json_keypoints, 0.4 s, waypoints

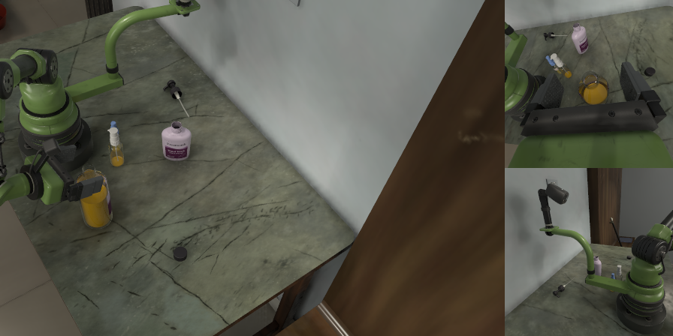R 250 -23 198, -10 93 -34, 99 10 1, 94. Camera 933 -220 1067, -45 45 -77, 59 80 12
{"arm": {"points": [262.0, -134.7, 239.3, 193.8, -28.5, 198.0, 307.1, -16.6, 198.7]}}

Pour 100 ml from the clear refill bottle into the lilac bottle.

{"arm": {"points": [261.1, -123.7, 173.3, 192.9, -17.5, 131.7, 306.3, -5.7, 132.4]}}
